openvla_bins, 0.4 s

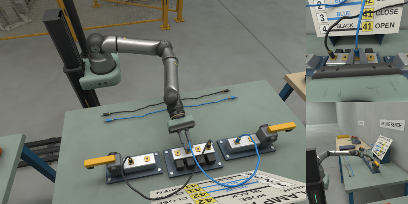R 145 183 782, 26 89 -36, -96 23 -15, 14. Base. Camera 821, -3 -64 -76

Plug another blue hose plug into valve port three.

128 129 129 129 126 127 1 128 128 128
